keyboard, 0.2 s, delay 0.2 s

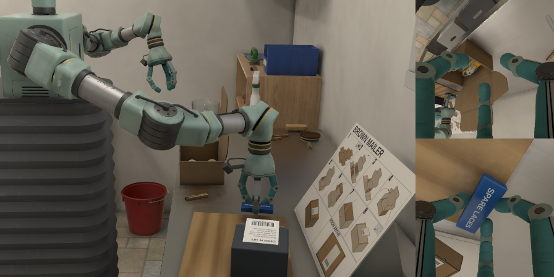R 142 558 1201, 0 100 0, 15 0 99, 33, tips 0 -29 147, 16 13 144, -19 14 144. L -147 362 1793, 26 94 -23, 23 17 96, 46, tips 0 31 147, 27 -15 146, -27 -16 147. Base. Camera 1487, 1 30 95, 100 -2 0

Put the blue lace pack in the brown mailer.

R> r14 x15 index 1 -1 0 middle -1 0 0 L> x1
